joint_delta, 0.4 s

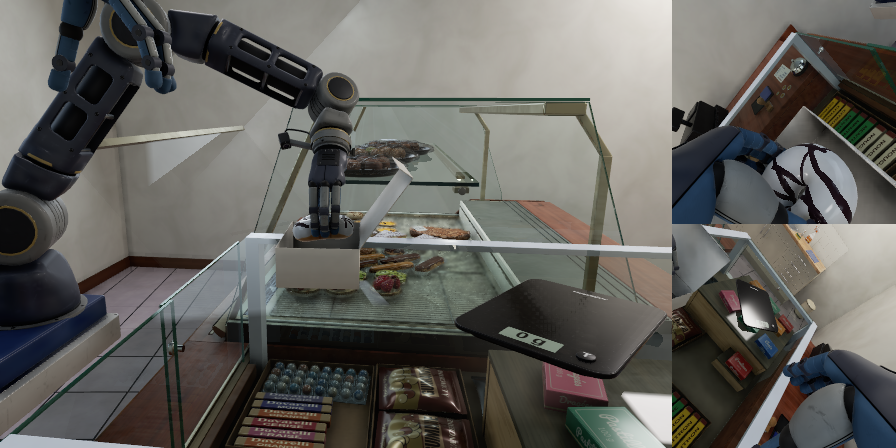R joints 9 -18 3 108 5 54 -8, 547 -143 517, 0 0 -100, 100 0 0, 81, tips 13 -10 103, 18 89 104, 3 90 105, -11 90 102. L joints 23 29 9 87 33 75 -113, 686 171 319, 0 0 -100, -7 100 0, 68, tips 12 6 104, 17 -74 106, 3 -76 105, -10 -70 102. Torso joints 565. Camera 799 -561 492, -12 97 -23, 99 12 0

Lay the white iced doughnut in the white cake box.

L502520504541506445467498t500499501i500501500m500500500r500501500
